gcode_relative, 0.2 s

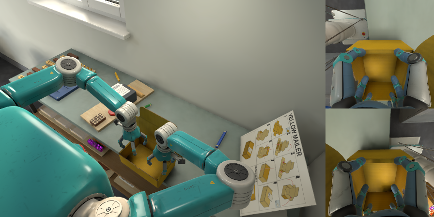R 381 -188 895, -1 6 -100, -68 73 5, 85, tips 0 -49 123, 49 0 123, 0 49 123, -49 0 123. L 381 -31 897, 0 -8 -100, 72 69 -6, 84, tips 0 49 123, 49 0 123, 0 -49 123, -48 0 123. Base. Camera -2 -419 1699, 59 37 -72, 56 -83 3

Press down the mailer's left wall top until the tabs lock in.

T1 G91 G1 X0.0 Y0.0 Z0.0 A0.0 B0.0 C0.0 S83.4
T2 G91 G1 X-0.3 Y0.0 Z-6.6 A0.0 B0.0 C0.0 S84.4
